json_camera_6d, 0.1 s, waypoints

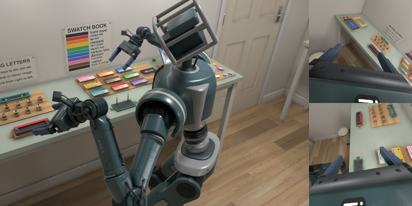R -187 -203 1585, -62 78 -11, -65 -43 63, 110. L -351 52 1014, -85 17 50, 29 -64 71, 110. Base. Camera 934, 7 -84 -54
{"right": {"position": [-0.187, -0.203, 1.585], "rotation": [-0.440, -0.459, -0.772, -0.647, -0.434, 0.627], "gripper": 0.110}, "left": {"position": [-0.351, 0.052, 1.014], "rotation": [-0.446, -0.744, -0.497, 0.285, -0.645, 0.709], "gripper": 0.110}, "base": [0.000, 0.000, 0.000]}

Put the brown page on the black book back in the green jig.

{"right": {"position": [-0.195, -0.203, 1.613], "rotation": [-0.551, -0.513, -0.659, -0.463, -0.470, 0.752], "gripper": 0.110}, "left": {"position": [-0.351, 0.052, 1.014], "rotation": [-0.446, -0.744, -0.497, 0.285, -0.645, 0.709], "gripper": 0.110}, "base": [0.000, 0.001, -0.001]}
